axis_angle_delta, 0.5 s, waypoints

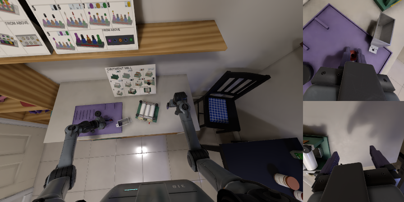R 469 -208 120, 0 0 -100, 0 -100 0, 94. L 403 352 37, 33 -55 -76, -86 -51 0, 21. Base. Camera 216 -3 943, 36 -2 -93, -6 -100 0

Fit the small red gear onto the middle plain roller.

right position: 0.0 0.0 0.0
left position: -0.1 -0.4 5.3; rotation: 0.74 -0.04 -0.68 2.2; gripper: 0.0
base: 0.0 0.0 0.0
